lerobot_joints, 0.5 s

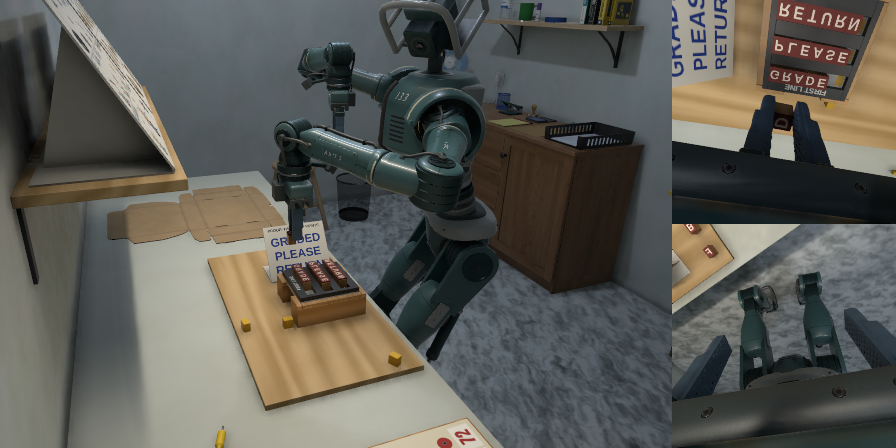R joints 105 24 -74 125 -66 99 -75, 272 -50 290, 0 0 -100, 0 -100 0, 110. L joints 68 75 -61 114 88 -100 52, 391 359 176, 0 0 -100, -25 97 0, 19. Torso joints 385. Base. Camera 386 1398 628, -7 -92 -39, -100 7 1
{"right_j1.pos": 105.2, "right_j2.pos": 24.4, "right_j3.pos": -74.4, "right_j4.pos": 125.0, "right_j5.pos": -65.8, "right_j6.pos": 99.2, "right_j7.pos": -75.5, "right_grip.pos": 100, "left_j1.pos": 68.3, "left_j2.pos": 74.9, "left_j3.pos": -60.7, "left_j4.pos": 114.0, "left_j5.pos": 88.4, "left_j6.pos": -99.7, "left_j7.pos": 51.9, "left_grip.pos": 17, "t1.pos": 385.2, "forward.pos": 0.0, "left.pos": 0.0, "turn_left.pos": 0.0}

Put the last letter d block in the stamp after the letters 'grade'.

{"right_j1.pos": 105.2, "right_j2.pos": 24.4, "right_j3.pos": -74.4, "right_j4.pos": 125.1, "right_j5.pos": -65.8, "right_j6.pos": 99.2, "right_j7.pos": -75.5, "right_grip.pos": 100, "left_j1.pos": 63.8, "left_j2.pos": 84.3, "left_j3.pos": -59.4, "left_j4.pos": 112.9, "left_j5.pos": 89.6, "left_j6.pos": -95.1, "left_j7.pos": -18.1, "left_grip.pos": 8, "t1.pos": 385.2, "forward.pos": 0.0, "left.pos": 0.0, "turn_left.pos": 0.0}
